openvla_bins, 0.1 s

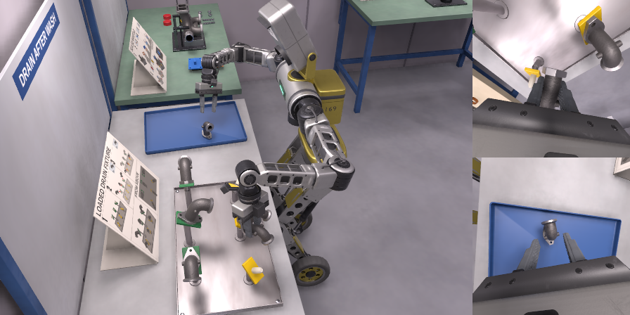R -125 -212 1863, -5 95 30, -86 11 -50, 47. L 52 222 1287, 10 85 51, 71 -42 57, 29. Base. Camera 1176, -3 -76 -64

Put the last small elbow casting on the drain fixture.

128 128 128 128 128 128 109 136 142 117 117 134 128 43 128 128 128
